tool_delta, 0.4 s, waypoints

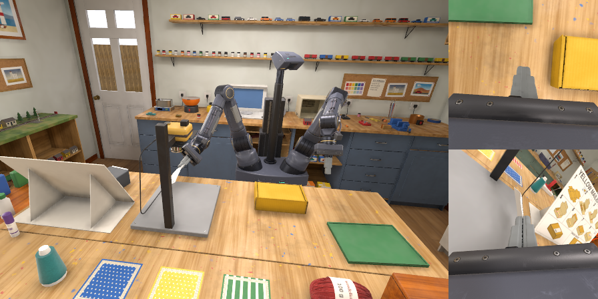R -192 499 967, -37 22 -90, -67 -74 9, 0. L 472 468 887, -5 87 -49, -100 0 10, 0. Base. Camera 627, 1 39 92, 100 -3 0

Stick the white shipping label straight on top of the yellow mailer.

R606401471514503487500 L500500500500500500501 B500500500
